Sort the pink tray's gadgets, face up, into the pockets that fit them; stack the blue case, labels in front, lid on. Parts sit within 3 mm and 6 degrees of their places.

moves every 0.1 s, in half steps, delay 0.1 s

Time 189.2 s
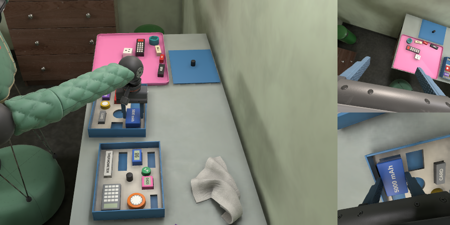C540 R465733515500600500400500497053e385657419 L414626701543590506514500401110e312639774

R498514500
R498510500e510498508
R498510500e510498508
R498510500e510500508
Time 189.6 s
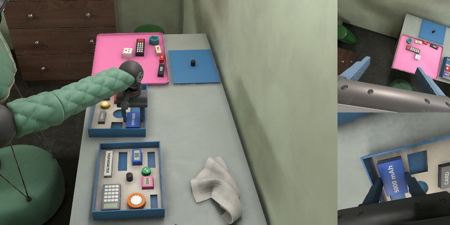C540 R465737515500600500400500498053e386657419 L414626701543590506514500401110e312639774

hold
hold
hold
R498500500500500500510
R498500500500500500506
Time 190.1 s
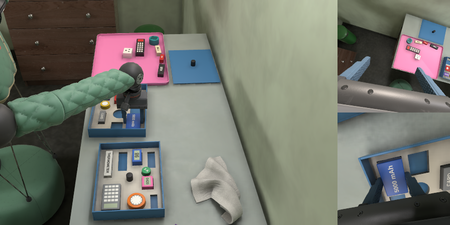C540 R465739515500600500400500497053e386657420 L414626701543590506514500401110e312639774

hold
hold
hold
hold
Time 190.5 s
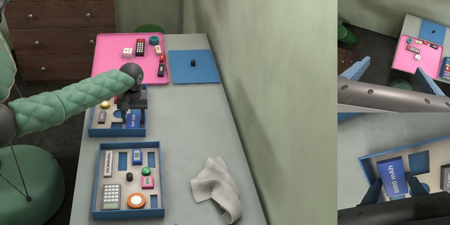C540 R465739515500600500400500497059e386658420 L414626701543590506514500401110e312639774

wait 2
R500486498
R498474498
R498462500
R498456504500498500500
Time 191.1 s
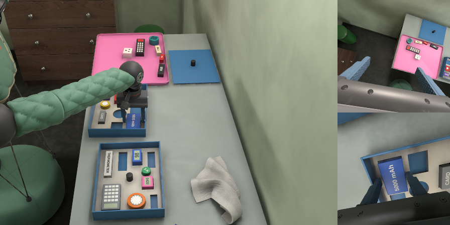C540 R466736515500600500400500497059e386657419 L414626701543590506514500401110e312639774

R505454522500488500500
R512460546500474500539
R519472575500464500500e560470556
R524482599500456500500e577470575
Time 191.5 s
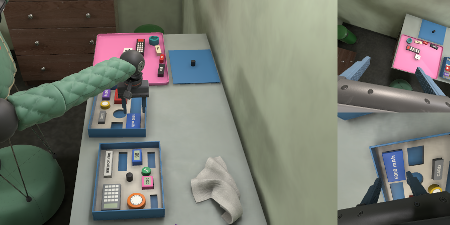C540 R467727520500600500401500488063e388654422 L413626701543590506514500401110e312639774

R529490613500450498500e586474589
R531494617500448498500
R531496619500448500500
R529498619502446500500
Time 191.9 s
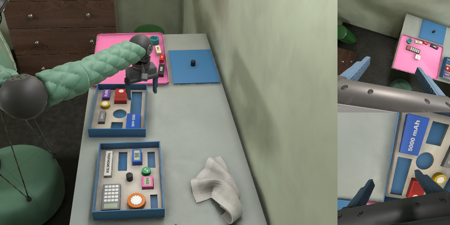C540 R474725543500600500412500453098e405647439 L414626702543590506514500401110e312639774

R529498617502446500500e575498605
R531496617502448498500e569498607
R531496617502448498500e565504611
R531496617500448498500
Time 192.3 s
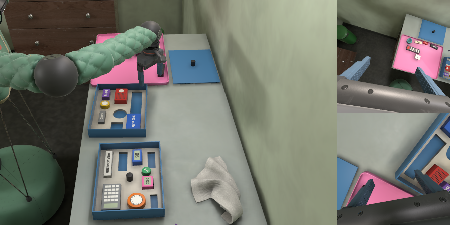C540 R481725570500600500438500422098e420646461 L414626702543590506514500401110e312639774

R531498611500450498500
R526502601502454500500
R522508583502460500500
R517512565502468498500
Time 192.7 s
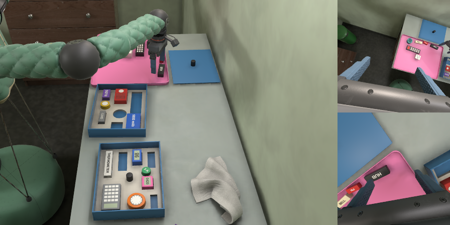C540 R488726595500600500472500404098e431648483 L414627702543590506514500401110e312639774

R512516542502478498500
R505518522500486498500
hold
R500500500502498500500
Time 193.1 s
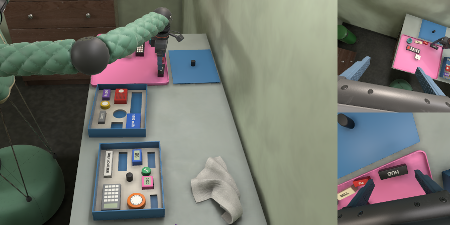C540 R491730606500600500490500400098e435652494 L414626702543590506514500401110e312639774

hold
R498498496500500500500
R498500498
R498510498500498500500
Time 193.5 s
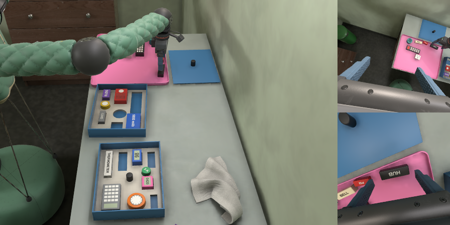C540 R491730606500600500491500400098e435652494 L413626702543590506514500401110e312639774

R496522498
R496530496500498500500e506518512
R496530498
R498520498
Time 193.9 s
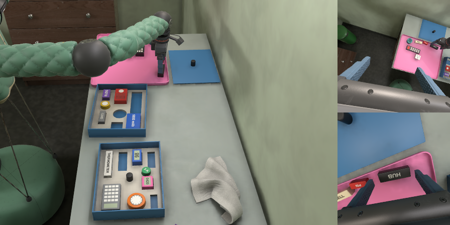C540 R490735606500600500493500400098e436654494 L414626702543590506514500401110e312639774

R498512498
R498504498
hold
hold
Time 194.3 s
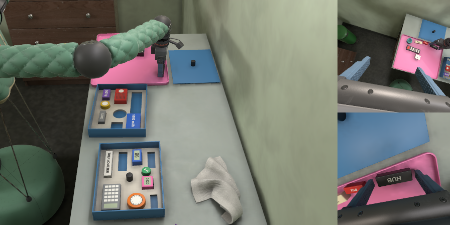C540 R490739606500600500493500400098e436655494 L414626702543590506514500401110e312639774

R500496498500500498460
R500496498500500500460
R498496498500500500460
R498498498500500500460
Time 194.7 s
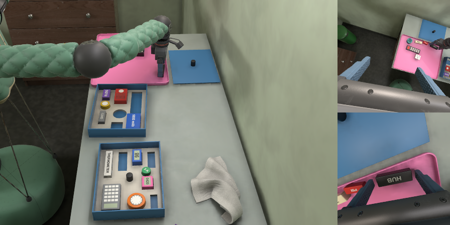C540 R490739606500600500493500400097e436655495 L413626702543590506514500401110e312639774

R498498498500500500490
R498498498500500500490
R498498498500500500490
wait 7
R498484498
R498468498
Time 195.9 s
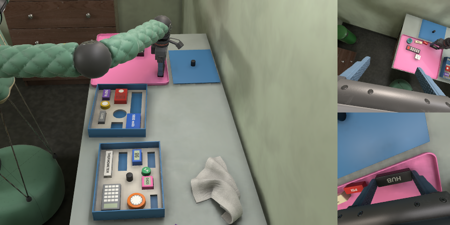C540 R490739606500600500493500400083e436655495 L414626702543590506514500401110e312639774

R498454498
R496446492
R493446470
R488454444500498500500
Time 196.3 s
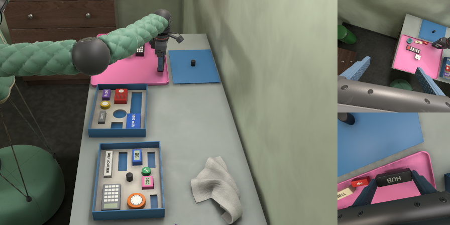C540 R490730606500600500493500400083e435652494 L414626702543590506514500401110e312639774

R482466415502496500500e475490431
R475480391e468496415
R473490377500498500500e462506406
R471496373498496500500e456512402
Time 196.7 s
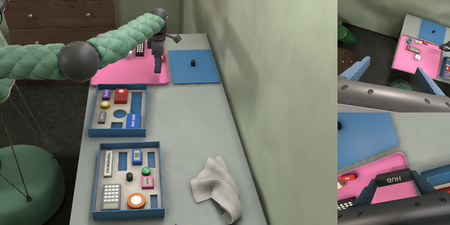C540 R487723589500600501495501400083e429648477 L414626701543590506514500401110e312639774

R471498373e452514404
R473498371500496502500e444516400
R473498369500496502500e440518404
R471498371e438520413
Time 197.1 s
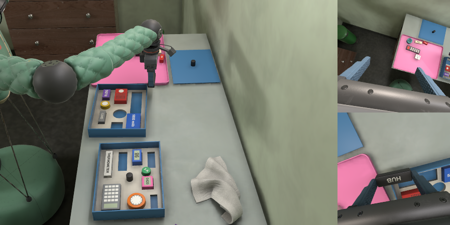C540 R481723561501600501498501400083e416650453 L414626702543590506514500401110e312639774

R471498369498496500500e432522413
R473498373e431524419
R473498373500496500500e427526423
R473498371e421526425
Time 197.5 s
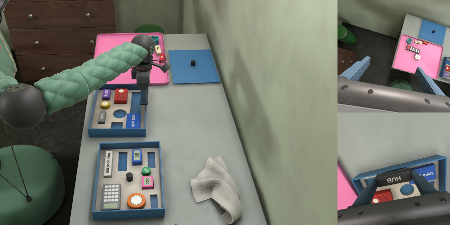C540 R475723533501600500500500400083e399654431 L413626701543590506514500401110e312639774

R471498375500496502500
R471498375
R473498375498498500500
R473498371498496500500e418530447
